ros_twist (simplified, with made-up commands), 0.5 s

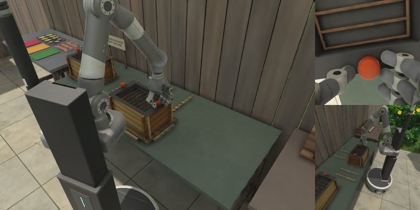R 427 -146 237, 1 0 -100, 86 -51 0, 38, tips 0 -32 176, 30 29 178, 0 30 178, -30 29 178. Base. Camera -545 -602 1016, 72 35 -59, 41 -91 -4

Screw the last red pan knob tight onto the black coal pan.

twist: {linear: {x: 0.018, y: -0.005, z: 0.000}, angular: {x: 0.00, y: 0.00, z: 1.75}}
gripper: {position: 0.039}
thumb: {thumb_x: 0.000, thumb_y: 0.000, thumb_z: 0.000}
index: {index_x: 0.000, index_y: 0.000, index_z: 0.000}
middle: {middle_x: 0.000, middle_y: 0.000, middle_z: 0.000}
ring: {ring_x: 0.000, ring_y: 0.000, ring_z: 0.000}
cmd_vel: {linear: {x: 0.000, y: 0.000}, angular: {z: 0.000}}
